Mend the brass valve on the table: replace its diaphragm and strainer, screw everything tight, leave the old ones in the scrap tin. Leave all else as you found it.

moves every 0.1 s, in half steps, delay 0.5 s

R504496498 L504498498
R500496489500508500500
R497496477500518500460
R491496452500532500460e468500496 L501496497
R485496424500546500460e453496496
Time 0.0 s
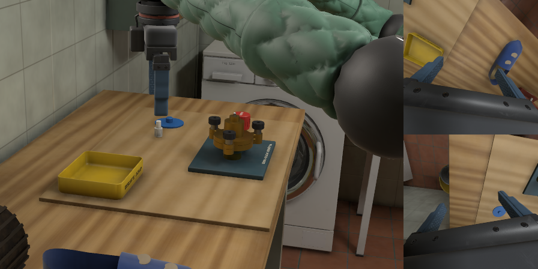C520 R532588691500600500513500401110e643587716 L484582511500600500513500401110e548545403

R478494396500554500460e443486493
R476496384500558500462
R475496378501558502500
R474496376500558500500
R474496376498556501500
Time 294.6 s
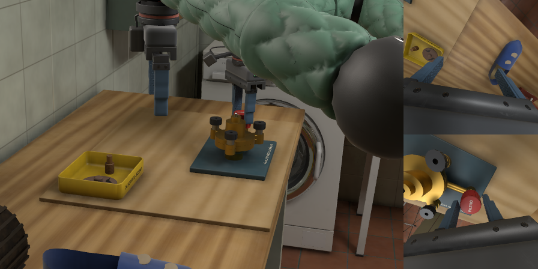C520 R527621617500600500466500594041e613565710 L484582511500600500513500401110e548545403

R504496498500616500500
R504496498500614500500e490492496
R504496498500614500500
R504496498500614500500
R504496498500614500500
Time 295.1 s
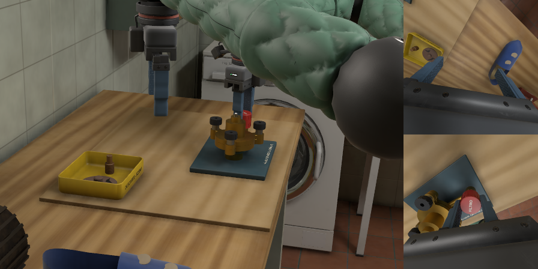C520 R527622617500600500560500580039e613565709 L484582511500600500513500401110e548545403

R504496498500616500500e492490497
R504496498500612500500
R504496498500614500500
R504496498500616500500e491486495
R504496498501616502500
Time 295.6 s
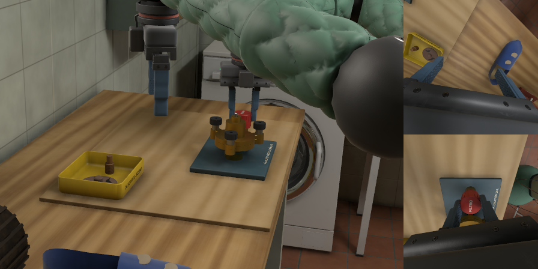C520 R527622617500600500600500491039e613564709 L484582511500600500513500401110e548545403

R504496498500614500500e489492494
R504496498500616500500
R504496498501614502500
R504496498500616500500
R504496498500616500500e491484495
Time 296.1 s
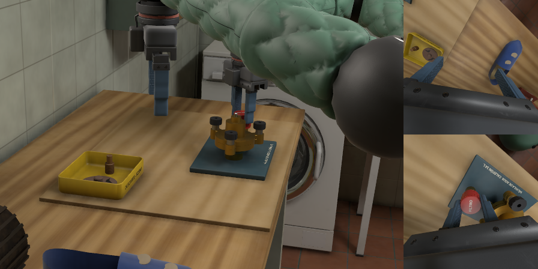C520 R527622617500600500544500410039e613563709 L484582511500600500513500401110e548545403

R504496498500616500500e489490494
R504496498500614500500
R504496498500616500500
R504496498500612500500e488484492
R504496498500578500500
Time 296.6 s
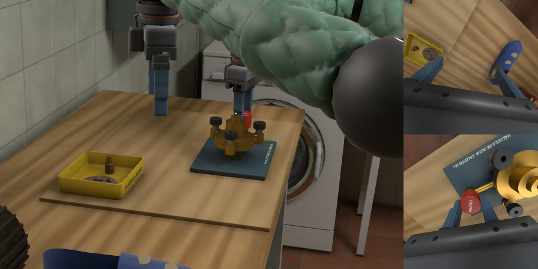C520 R527622617500600500447500415039e613563709 L484582511500600500513500401110e548545403

R503496497500536500500
hold
hold
R504496498500454500511
R504496498500408500500
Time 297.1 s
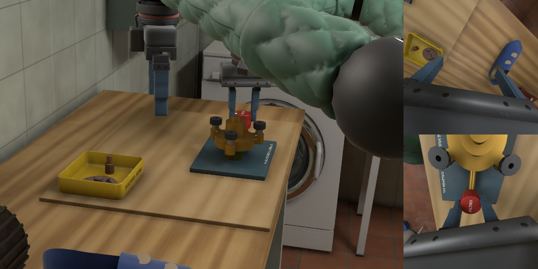C520 R527622617500600500400500500039e613562709 L484582511500600500513500401110e548545403

R504496498500386500500e490498496
R504496498500386500500
R502496499500382500500
R502496499500384500500
R502496499502386499500e487492495
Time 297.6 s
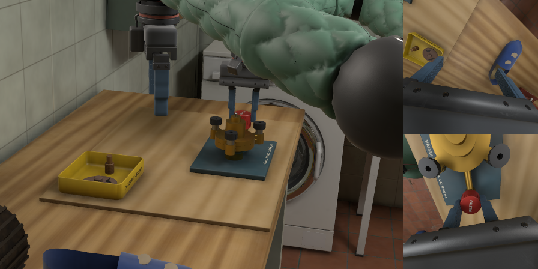C520 R527622617500600500400500506039e613562709 L484582511500600500513500401110e548545403

R504498498502384499500
R504498498500384500500
R501496497500384500500
R502496499500384500500
R504496498500386500500e490496496
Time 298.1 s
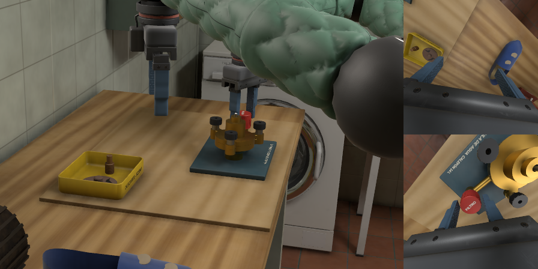C520 R527622617500600500442500418050e613563709 L484582511500600500513500401110e548545403

R504496498500386500500
R502496499500384500500
R502496499500386500500
R503496497500384500500e490496498
R503498497500384500500
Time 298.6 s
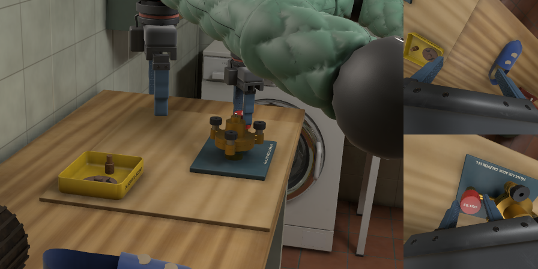C520 R527622617500600500540500408050e613563709 L484582511500600500513500401110e548545403

R504498498500386500500
R502496499501386502500
R502496499501388502500
R502496499500384500500e490494496
R504496498500386500500
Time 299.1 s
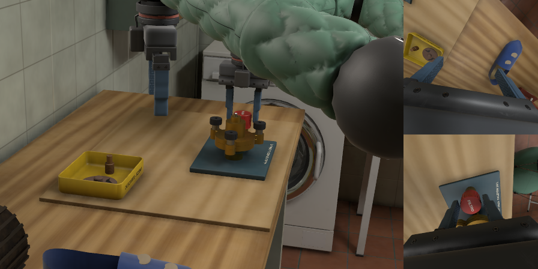C520 R527622617500600500599500486050e613564709 L484582511500600500513500401110e548545403

R504496498500386500500
R504496498500386500500
R502496499500386500500e490494496
R502498499500388500482
R502498499500440500500
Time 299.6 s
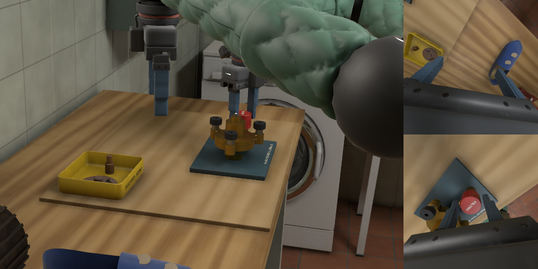C520 R527622617500600500563500577050e613564709 L484582511500600500513500401110e548545403

R504496498501528502500
R504494498501592502500e492494497
R504494498500612500500
R504494498500616500500
R504494498500616500490
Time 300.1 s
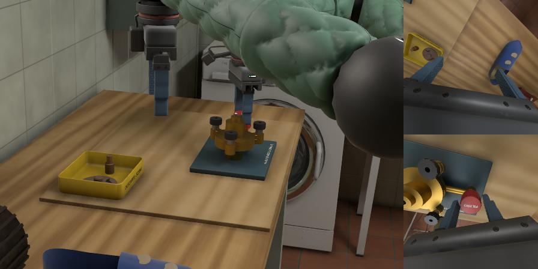C520 R527622617500600500469500595050e613565710 L484582511500600500513500401110e548545403

R502494499500616500500e490492496
R502494499500614500500
R504494498500614500500
R504494498500616500500
R504494498500614500500
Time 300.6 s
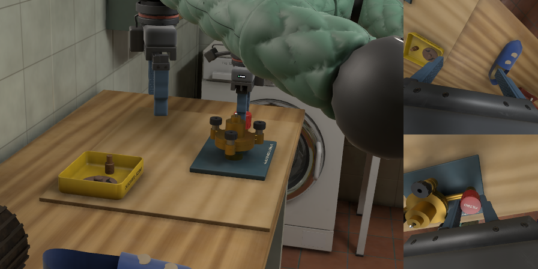C520 R527622617500600500531500595039e613565710 L484582511500600500513500401110e548545403

R504494498500616500500e489490494
R504494498500616500500
R504494498500616500500
R504494498500616500500
R504494498500614500500e489488494
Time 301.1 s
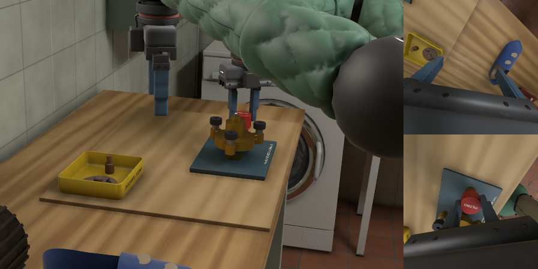C520 R527622617500600500597500524039e613565710 L484582511500600500513500401110e548545403

R504494498500616500500
R504494498500614500500
R504494498500614500500
R504494498500616500500e489490494
R504494498500616500500
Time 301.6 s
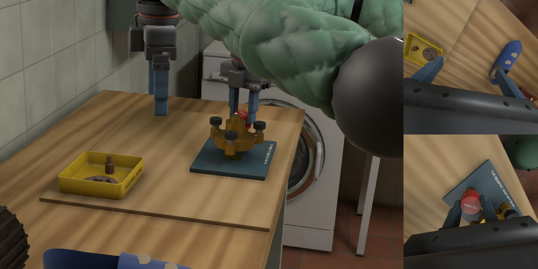C520 R527622617500600500571500430039e613564709 L484582511500600500513500401110e548545403

R504494498500614500500
R504494498500614500500
R504494498500614500500e489488494
R504494498500614500500
R504494498500616500500
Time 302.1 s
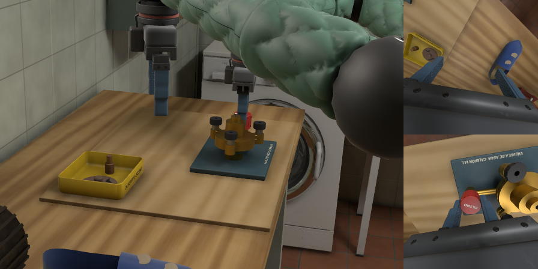C520 R527622617500600500476500403039e613563709 L484582511500600500513500401110e548545403

R504494498500590500510
R504494498500508500500
R504496498500430500500e490494496
R502498499500390500500
R502498499500384500500
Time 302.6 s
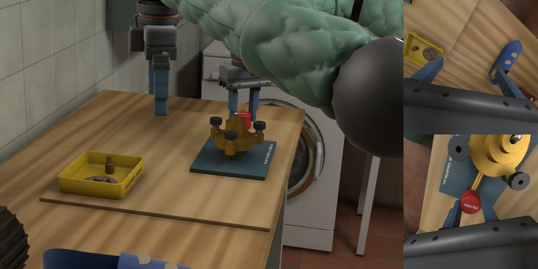C520 R527622617500600500405500468039e613563709 L484582511500600500513500401110e548545403

R502496499500386500500e490494496
R504496498500386500500
R504498498500384500500
R501496497500384500500e490494498
R501496497500384500500
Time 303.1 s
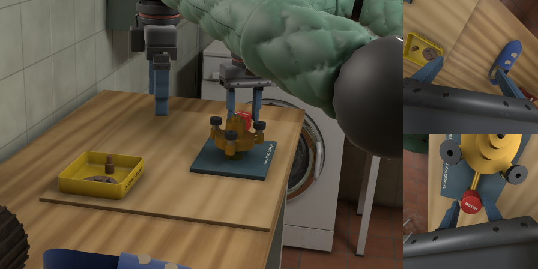C520 R527622617500600500408500462049e613562709 L484582511500600500513500401110e548545403

R502496499500384500500
R504496498501386502500
R504496498501386502500
R504496498500386500500e490494496
R502496499502386499500
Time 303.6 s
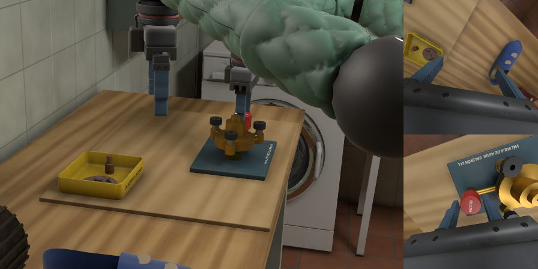C520 R527622617500600500484500401049e613563709 L484582511500600500513500401110e548545403

R502498499502386499500
R501496497500386500500
R504496498500384500500e493500499
R504496498500386500500
R504498498500384500500
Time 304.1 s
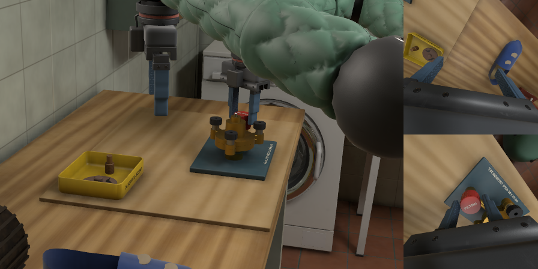C520 R527622617500600500576500435049e613564709 L484582511500600500513500401110e548545403

R502496499500386500500
R504496498500386500500
R502496499500386500500e493496499
R502496499500384500500
R502498499500386500500
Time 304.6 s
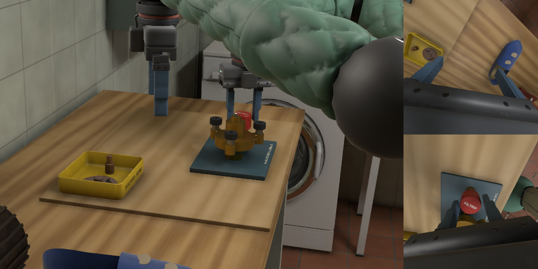C520 R527622617500600500595500530049e613565709 L484582511500600500513500401110e548545403

R503496497500384500500
R504496498500388500500e493498499
R504496498500422500500
R502498499500466500500
hold
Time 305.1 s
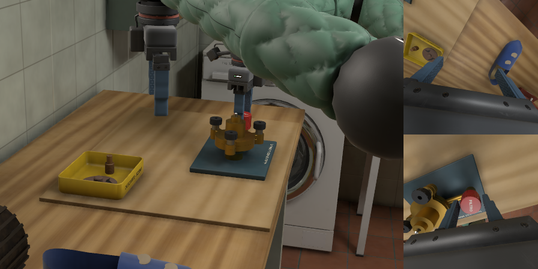C520 R527622617500600500525500597049e613565709 L484582511500600500513500401110e548545403

hold
R504496498500546500483
R504496498500590500500
R504496498501612502500
R502496499501612502500e492492497
